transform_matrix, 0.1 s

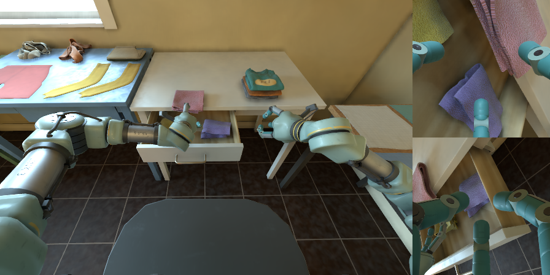R 530 -215 884, 78 24 -58, -55 -17 -82, 28, tips 0 -22 147, 19 11 147, -19 11 147. L 640 78 805, 88 -2 -48, 48 0 88, 80, tips 0 48 147, 41 -24 147, -41 -24 147. Base. Head 0 49. Camera 104 -1 1294, 66 0 -75, 0 -100 0
right matrix: 0.290 -0.551 0.782 0.530 -0.957 -0.166 0.238 -0.215 -0.002 -0.818 -0.576 0.884; gripper: 0.028; thumb: 0.000 -0.022 0.147; index: 0.019 0.011 0.147; middle: -0.019 0.011 0.147
left matrix: 0.015 0.478 0.878 0.640 1.000 -0.003 -0.016 0.078 -0.005 0.878 -0.478 0.805; gripper: 0.080; thumb: 0.000 0.048 0.147; index: 0.041 -0.024 0.147; middle: -0.041 -0.024 0.147
base: 0.000 0.000 0.000
head: 0.001 0.850

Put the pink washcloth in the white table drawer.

right matrix: 0.290 -0.552 0.782 0.533 -0.957 -0.166 0.238 -0.228 -0.001 -0.817 -0.577 0.889; thumb: 0.000 -0.022 0.146; index: 0.020 0.012 0.147
left matrix: 0.006 0.469 0.883 0.652 1.000 0.004 -0.009 0.078 -0.008 0.883 -0.468 0.801
head: -0.001 0.850
